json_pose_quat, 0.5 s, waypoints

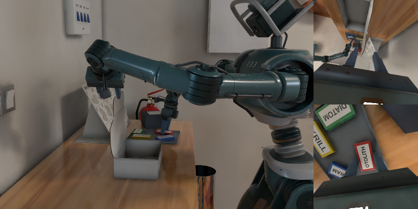R 418 -444 24, 20 -6 -98, -33 -94 -1, 45. L 587 124 297, 0 -75 -66, 100 -3 2, 44. Base. Camera 387 1220 480, 4 -98 -19, -100 -5 1
{"right": {"position": [0.418, -0.444, 0.024], "rotation": [0.012, 0.980, -0.167, 0.105], "gripper": 0.045}, "left": {"position": [0.587, 0.124, 0.297], "rotation": [0.295, 0.656, 0.633, -0.287], "gripper": 0.044}, "base": [0.000, 0.000, 0.000]}

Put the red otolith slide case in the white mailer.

{"right": {"position": [0.418, -0.445, 0.024], "gripper": 0.039}}
